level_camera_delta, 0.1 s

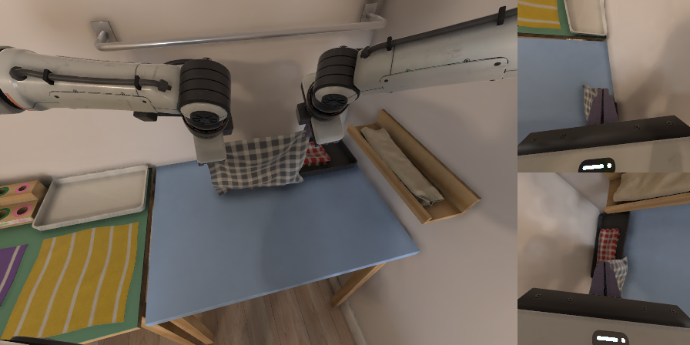R 128 356 460, 7 81 59, 20 57 -80, 2. L -123 356 399, -22 82 53, -19 -57 80, 2. Base. Head 8 48. Camera 592, 0 74 67, 100 0 0

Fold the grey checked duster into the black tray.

R503504486498500500498 L503504486498499499498 B500500500
